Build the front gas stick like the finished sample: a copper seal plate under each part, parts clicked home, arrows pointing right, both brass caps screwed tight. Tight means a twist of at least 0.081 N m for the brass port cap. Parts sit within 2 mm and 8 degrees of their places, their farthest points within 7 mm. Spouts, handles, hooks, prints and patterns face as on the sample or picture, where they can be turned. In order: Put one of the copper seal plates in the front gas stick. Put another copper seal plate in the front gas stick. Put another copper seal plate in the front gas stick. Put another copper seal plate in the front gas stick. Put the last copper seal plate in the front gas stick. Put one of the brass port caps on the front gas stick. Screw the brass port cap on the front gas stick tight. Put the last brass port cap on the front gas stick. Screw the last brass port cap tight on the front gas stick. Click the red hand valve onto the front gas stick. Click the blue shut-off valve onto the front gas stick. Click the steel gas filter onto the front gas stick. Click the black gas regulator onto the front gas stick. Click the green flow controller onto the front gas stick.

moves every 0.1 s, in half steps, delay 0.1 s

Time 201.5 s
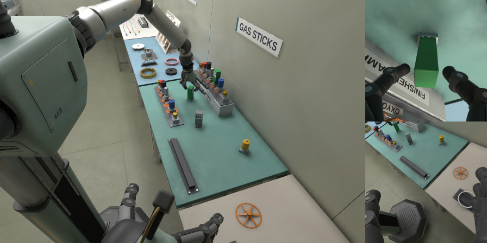C542 R497584287527558577590513458126t500425645i523574647m500574647r477574647e409570213 L513676524512597523408502540045t500533645i523397629m500470647r477398629e458548491

L496498499
hold
hold
L501498501e513500493
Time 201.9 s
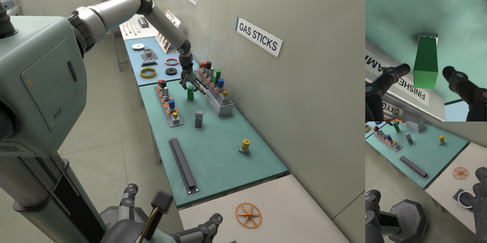C542 R497584287527558577590513458126t500425645i523574647m500574647r477574647e409570213 L513676524512597523408502540045t500533645i523397629m500470647r477398629e458548491

L500498503e516496490
L499498501
hold
hold
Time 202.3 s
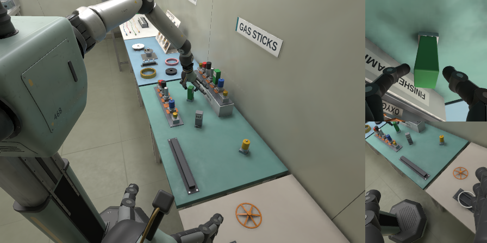C542 R497584287527558577590513458126t500425645i523574647m500574647r477574647e409570213 L513676525512597523408502540045t500533645i523397629m500470647r477398629e459547490

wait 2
Lt500496500m500504500
Lt500493500m500507500
Lt500490500m500510500
Lt500488500m500510500
Lt500492498i500502501m500512496r500502502
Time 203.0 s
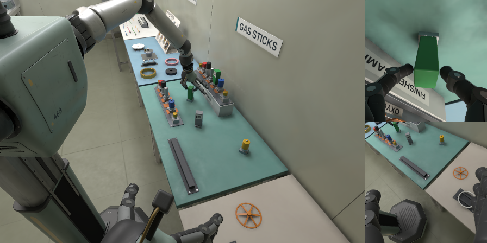C542 R497584287527558577590513458126t500425645i523574647m500574647r477574647e409570213 L513676525512597523408502540034t500527645i523397629m500476647r477398629e459547490

Lt500482493i500504504m500528487r500505504
Lt500473486i500506505m500541475r500506505
Lt500472486i500506505m500541476r500506505
L499486499t500471485i500506505m500543473r500506505
